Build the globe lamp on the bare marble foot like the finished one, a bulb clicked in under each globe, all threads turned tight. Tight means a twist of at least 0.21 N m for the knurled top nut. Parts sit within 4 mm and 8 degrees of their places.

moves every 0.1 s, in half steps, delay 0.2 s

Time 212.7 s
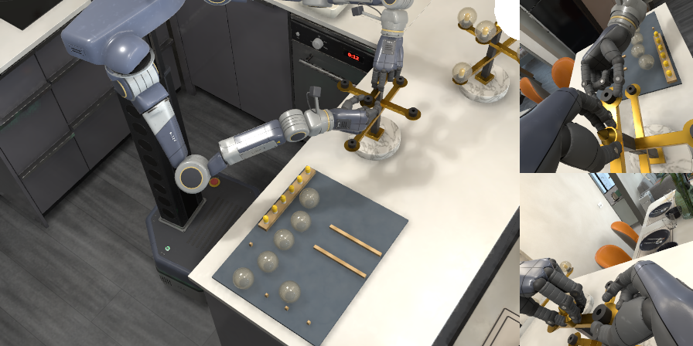C553 R549839559553525581583500445018t515524624i515569626m506543574r490541566l478540559e427853513 L558838576500600500526500597017t518468624i524437625m506436625r491460558l479460552e517815650

L499498498501496502500t495478491i498510496m500510495
L499498498501482502500t497468485i497516494m499515493r499499499e499500511
L498498497500472500500t497478492i498510497m500510496r500499500
L498496497497480500500t500495499i500502500m500503500r501500500
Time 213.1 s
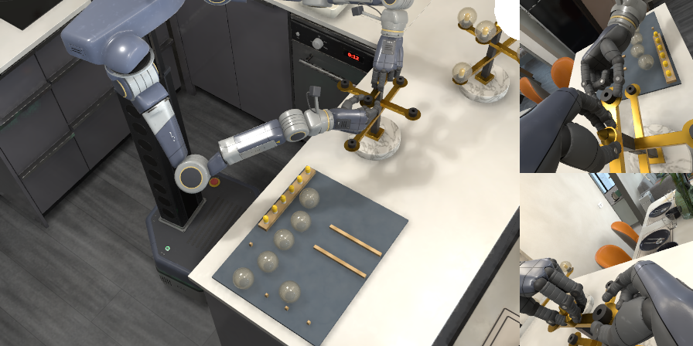C553 R548839559553525581583500445018t515524624i515569626m506543574r490541566l478540559e427852513 L558838576499600501521499598016t517468624i524437625m506436625r490458557l479459551e517815651

L499496498498480501500t502501500i500498500m500499500r500501500
L498498497501448502500t502502500i500497500m500498500
L498498497500414500500t501503500i500496500m500497499
L494498499500400500500t501505500i500495500m500495500r500500501l500501501e490512540
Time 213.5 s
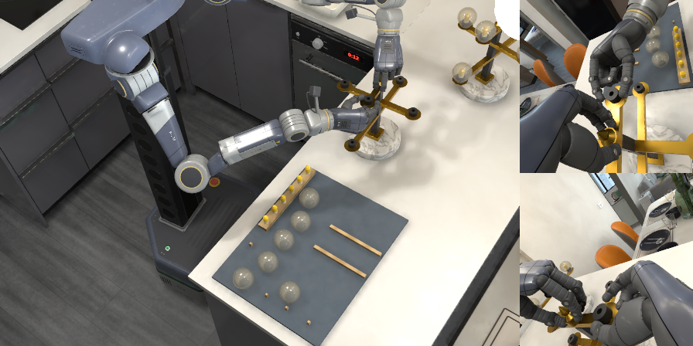C553 R549839559553525581583500445018t515524624i515569626m506543574r490541566l478540559e427852513 L558837575499600500504500600021t517471625i524436625m506434626r490459557l479459551e517817654

L493498498500400500500t500505500m500496500r500502503l500501504
L495498496500400500500r500501506l500501503
L496498495499398498500t498502500r500500504l501501505
L498498497500398500500r500500503e513474455
